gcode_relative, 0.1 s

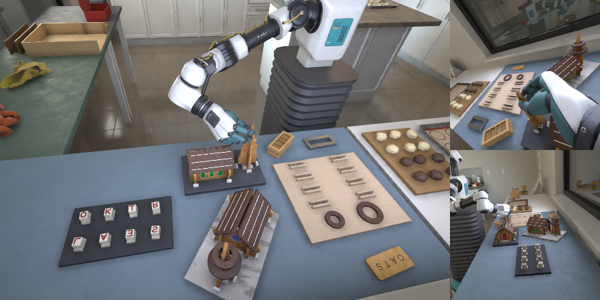R 483 -477 167, -3 86 -51, 100 4 1, 2, tips 14 38 124, 21 56 124, 3 55 123, -10 40 66, -22 39 59. Base. Camera 998 -679 624, -69 17 -70, 20 98 4

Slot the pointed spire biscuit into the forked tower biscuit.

G91 G1 X-0.2 Y0.3 Z-2.4 A0.0 B0.0 C0.0 S0.0
